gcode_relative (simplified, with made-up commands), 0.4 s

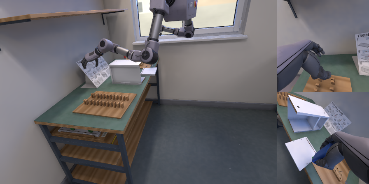R 408 -315 1033, -3 -1 -100, 70 71 -3, 36, tips 15 18 124, 22 69 125, 5 69 126, -13 68 122, -31 63 109. L 541 432 1094, 42 -13 -90, -71 -66 -24, 65, tips 15 -6 124, 24 -87 125, 5 -87 125, -14 -86 122, -36 -87 109. Base. Camera -376 1178 1417, 50 -73 -47, -85 -51 -11

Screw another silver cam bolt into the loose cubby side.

T1 G91 G1 X0.2 Y0.8 Z-8.4 A0.2 B0.1 C-4.6 S21.0
T2 G91 G1 X0.0 Y0.0 Z0.0 A0.0 B0.0 C0.0 S65.2
